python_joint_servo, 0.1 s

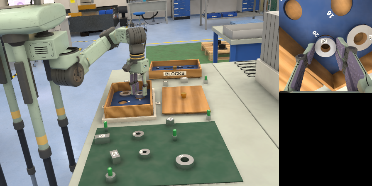R joints -68 102 68 134 65 97 60, 540 -14 898, -1 -1 -100, -76 65 0, 45. Torso joints 578. Base. Camera 604 -1160 1357, -5 92 -38, 100 3 -8
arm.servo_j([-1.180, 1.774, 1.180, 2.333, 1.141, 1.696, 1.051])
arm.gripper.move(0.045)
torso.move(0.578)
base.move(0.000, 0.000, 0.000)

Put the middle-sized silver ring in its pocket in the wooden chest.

arm.servo_j([-1.177, 1.772, 1.188, 2.331, 1.142, 1.696, 1.052])
arm.gripper.move(0.035)
